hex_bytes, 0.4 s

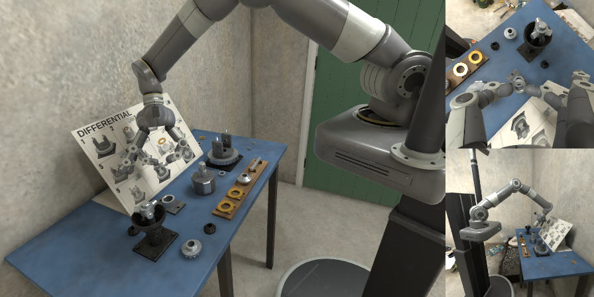R -204 367 610, 9 87 -48, -96 -5 -26, 21, tips 0 -24 158, 30 108 170, 0 20 160, -30 98 175. Base. Camera 520, -3 47 88, 100 7 0

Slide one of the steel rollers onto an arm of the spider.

9AE9188826459B1AC7F50800800800800800800800800800800800800800800800
